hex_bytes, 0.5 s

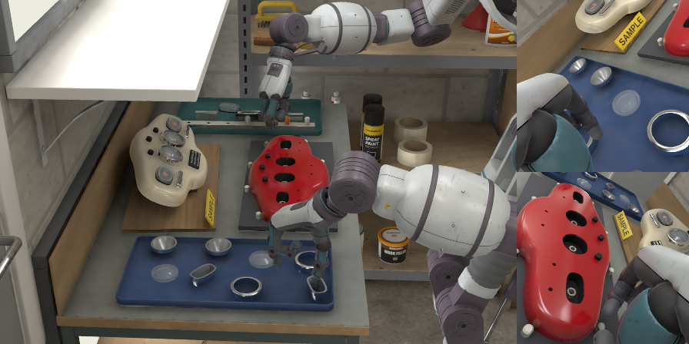R 40 849 1831, -1 100 1, -45 0 -89, 6, tips 24 39 134, 26 77 136, 9 54 93. L 67 857 1205, 0 100 0, 88 0 -48, 41, tips 22 -16 153, 21 -100 155, 8 -54 93. Base. Camera 925, 0 48 88, 100 1 0

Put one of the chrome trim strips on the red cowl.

68D23280E7F680C534F348008008008008008008008008008008008007F0810800A6B800800800800800800800800800800800800
